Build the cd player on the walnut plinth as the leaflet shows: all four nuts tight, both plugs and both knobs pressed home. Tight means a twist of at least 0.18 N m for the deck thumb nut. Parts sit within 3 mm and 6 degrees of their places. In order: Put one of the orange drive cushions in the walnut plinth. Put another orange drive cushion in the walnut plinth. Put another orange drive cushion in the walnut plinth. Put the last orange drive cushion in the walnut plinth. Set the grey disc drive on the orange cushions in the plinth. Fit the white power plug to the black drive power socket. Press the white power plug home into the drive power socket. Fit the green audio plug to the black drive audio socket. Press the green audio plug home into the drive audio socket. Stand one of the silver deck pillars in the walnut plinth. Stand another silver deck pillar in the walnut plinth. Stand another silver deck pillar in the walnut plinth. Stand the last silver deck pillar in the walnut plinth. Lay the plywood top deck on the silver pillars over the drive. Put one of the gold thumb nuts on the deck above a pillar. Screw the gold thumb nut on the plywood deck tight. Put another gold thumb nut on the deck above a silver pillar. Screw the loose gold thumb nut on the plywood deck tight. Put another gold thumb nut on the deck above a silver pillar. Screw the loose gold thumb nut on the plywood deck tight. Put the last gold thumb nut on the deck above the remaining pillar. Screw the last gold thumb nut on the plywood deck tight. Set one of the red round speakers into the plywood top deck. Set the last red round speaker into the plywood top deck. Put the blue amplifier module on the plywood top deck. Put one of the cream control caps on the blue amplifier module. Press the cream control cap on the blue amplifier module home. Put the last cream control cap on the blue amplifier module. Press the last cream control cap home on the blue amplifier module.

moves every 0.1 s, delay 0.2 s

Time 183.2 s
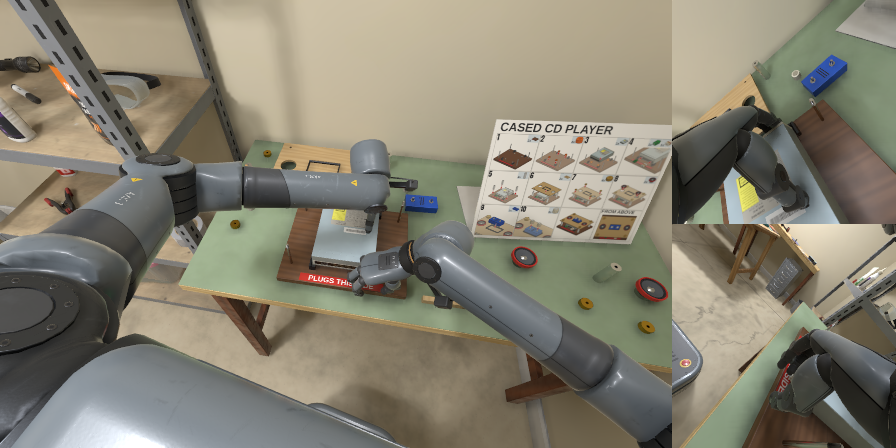C553 R519656323497600509400496507036t516520623i526573625m506573624r487540567e599602250 L520651372496596473486472405096t518508622i529396624m506393625r487460567e437580324

hold
Rm500498500
hold
hold
hold
Rm500499500
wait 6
Lt500500501
Rm500499499
Rm500500499
Lt500499500
hold
Rm500499500
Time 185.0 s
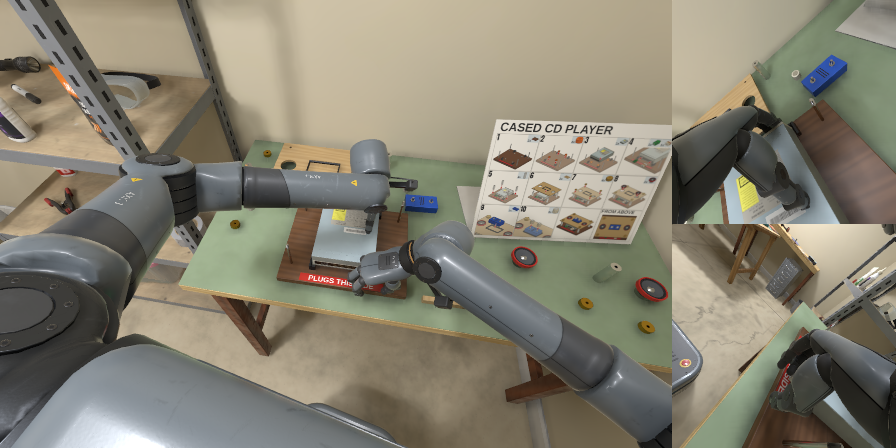C553 R519656323497600509400496507036t516520623i526573625m506573624r487540567e599602250 L520651372496596473486472405096t518509622i529396624m506393625r487460567e437580324

hold
Rm500498500
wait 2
R504498507
R505498508 L500502495
Rm500497500 L500502494
R504497509 L500502493
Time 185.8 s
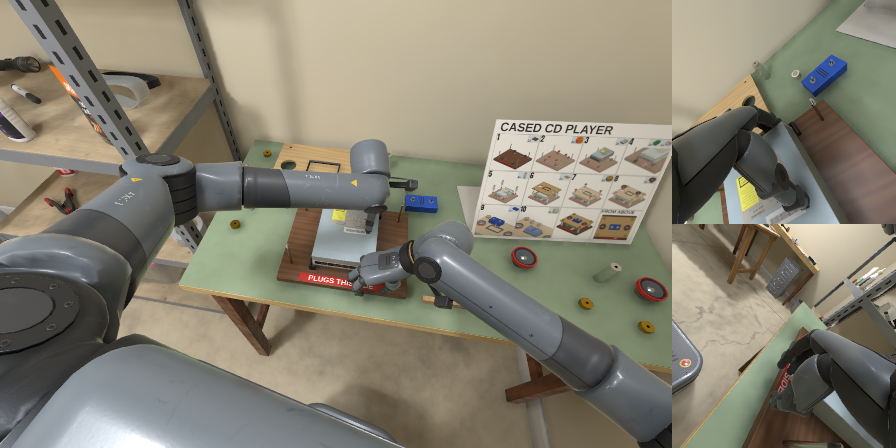C553 R519656323497600509400496507036t516520623i526573625m506574624r487540567e599602250 L520651372496596473486472405096t518509622i529396624m506393625r487460567e437580324

R504497510
L500503493m500501500
hold
R502499508m500499500 Lm500502500
Rm500499500
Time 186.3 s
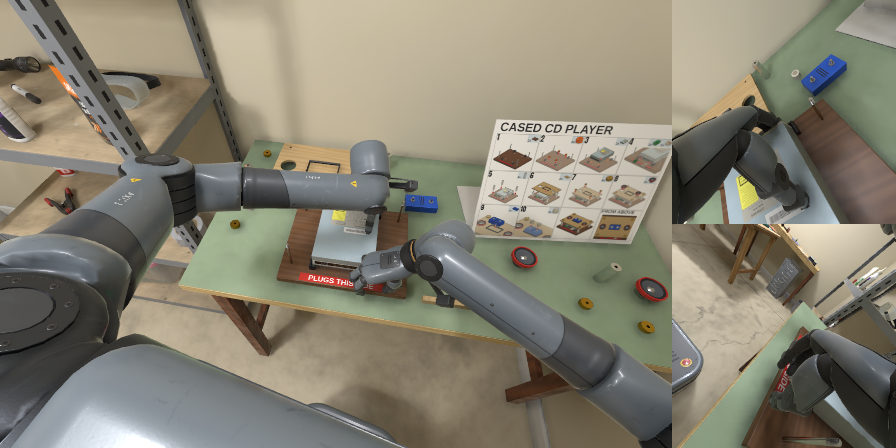C553 R520656324497600509400496506035t516520623i526573625m506572625r487540567e599601251 L520651371496596473486473405096t518508622i529394623m506392625r487460567e437580324

R503498507
Lm500503500
hold
Rm500499500
Rm500500499 Lm500503501
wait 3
Rm500500501 Lm500504501
hold
hold
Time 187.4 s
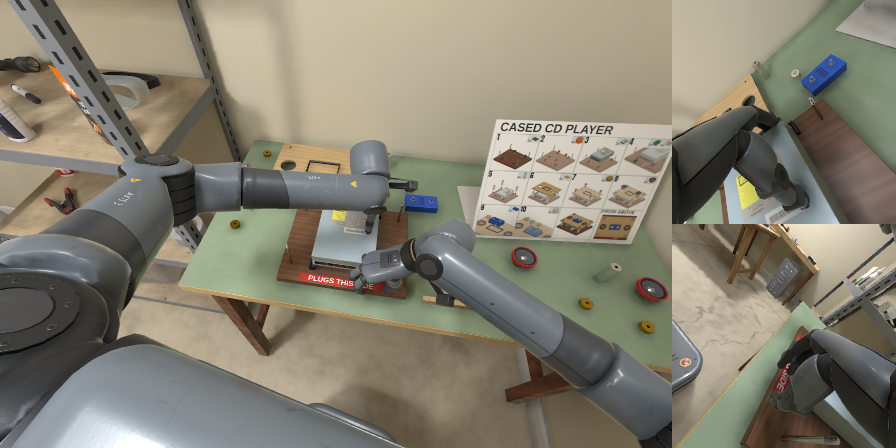C553 R519656324497600509400496507036t516520623i526573625m506573624r487540567e599601251 L520651371496596473486473405096t518508622i529394623m506392624r487460567e437580324

hold
hold
hold
Lm500504501
hold
Lm500505501
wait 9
Lm500506500
hold
Rm500501500
R502499508
R502499509 L500502493m500505501
Lt499499500
R502498510 L500503493
hold
hold
Lt500499501m500506502
Rm500502501
Lm500507502
Lt500500499
Lt500500499
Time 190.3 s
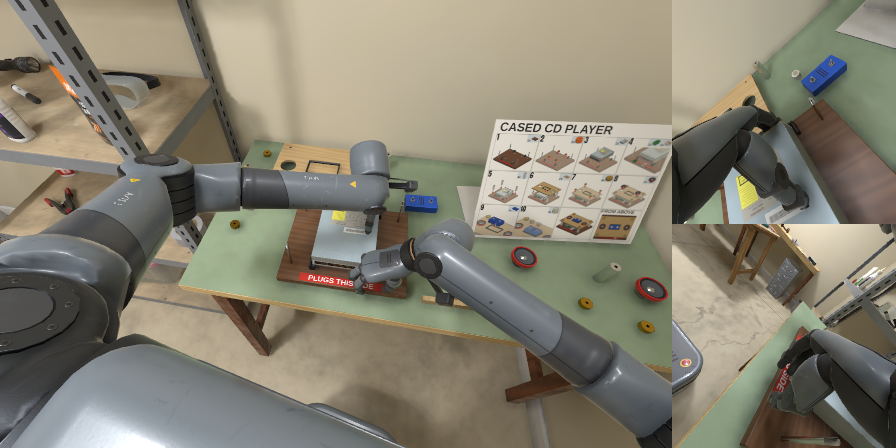C553 R519656324497600508400496506036t516520623i526573625m506572624r487540567e599601251 L520651372496596473487473405096t517508623i529393623m506392625r487460567e436580324

hold
Rm500503501 Lt500499501m500507501
hold
Rm500503502
Lt501499500
Lt501500500
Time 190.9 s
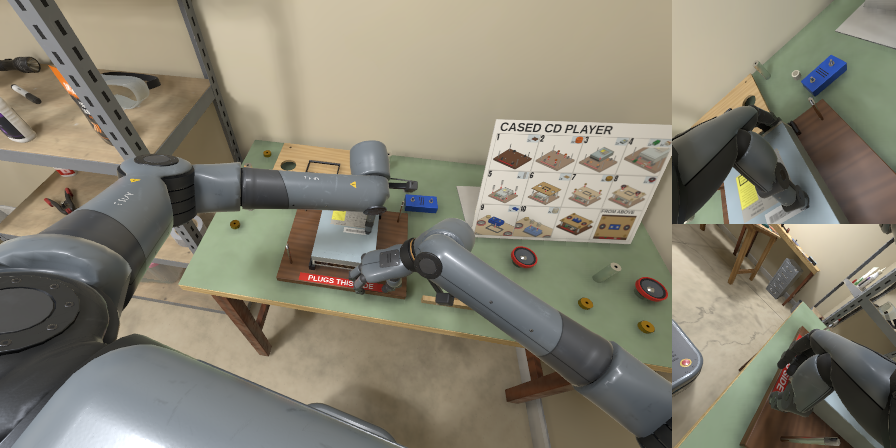C553 R519656324497600508400496506036t516520623i526573625m506572624r487540567e599601251 L520651372496596473487473405096t517509622i529393623m506392625r487460567e436580324

hold
R502498509 L500503494
R501499507m500504501 L500503498m500507501
R501499504 L501503501
R500500500 L502503503
R497500497 L501502502t500498500
R490500496m500503500 Lm500502500
